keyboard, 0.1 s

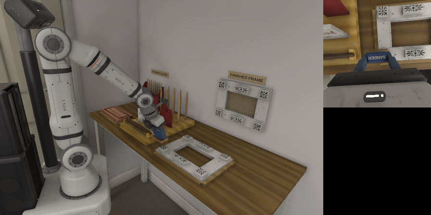R -2 472 865, 31 91 27, 66 0 -75, 55. Base. Camera 564, 1 36 93, 100 -2 0

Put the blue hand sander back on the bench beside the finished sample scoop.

> r16 s1 x10
